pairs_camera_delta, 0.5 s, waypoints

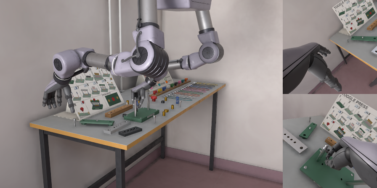R -21 63 1602, -6 100 7, -94 -8 34, 0, tips 15 38 124, 21 55 125, 5 44 68, -11 41 61, -27 38 55. L -302 51 1174, 10 94 32, 70 16 -69, 96, tips 15 12 123, 26 -105 124, 5 -106 125, -16 -106 122, -40 -102 103. Base. Camera 496, 0 -97 -23

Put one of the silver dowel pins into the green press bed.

R: position x=+2 y=+14 z=-1 rotation rx=-0.1 ry=-0.1 rz=-0.1 thumb thumb_x=+1 thumb_y=+3 thumb_z=-1 index index_x=+0 index_y=-4 index_z=-1 middle middle_x=+0 middle_y=+0 middle_z=+0 ring ring_x=+0 ring_y=+0 ring_z=+0 little little_x=+0 little_y=+0 little_z=+0 | L: position x=+0 y=+0 z=+0 rotation rx=+0.0 ry=+0.0 rz=+0.0 | base forward=+0 left=+0 turn_left=+0.0
